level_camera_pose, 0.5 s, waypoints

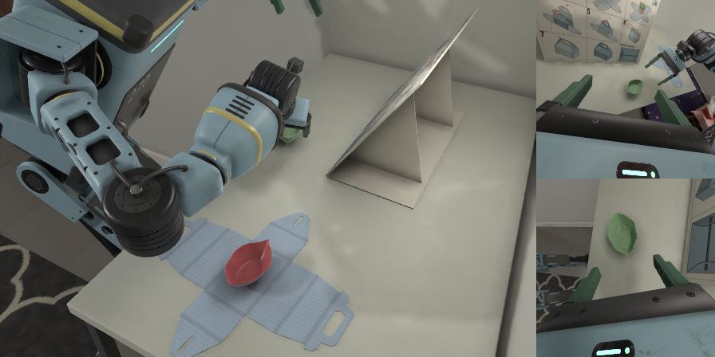R 29 538 815, 9 80 60, 98 4 -21, 92. L 74 383 1092, 34 55 -76, -81 -25 -54, 110. Base. Camera 1443, 0 64 77, 100 0 0
R507635454509580560598504479092 L518596523534555424419475446110 B500500500

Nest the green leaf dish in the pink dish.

R510634471508571570599501488092
